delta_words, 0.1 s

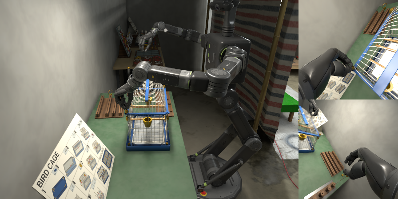R -47 377 1592, -26 94 -22, -72 -35 -60, 17, tips 15 31 124, 24 63 125, 7 63 125, -10 41 65, -21 39 60. L -123 490 924, 0 100 0, 90 0 -43, 0, tips 15 -41 124, 24 -52 125, 6 -52 125, -10 -40 66, -21 -39 59. Base. Camera 752, -1 44 90, 100 2 0

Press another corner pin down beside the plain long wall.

R right 0 tipaway 0 open 1t500500500r500500500l500500500 L down 9t502482493i498509497m499509496r500500497l500500497 B500500500
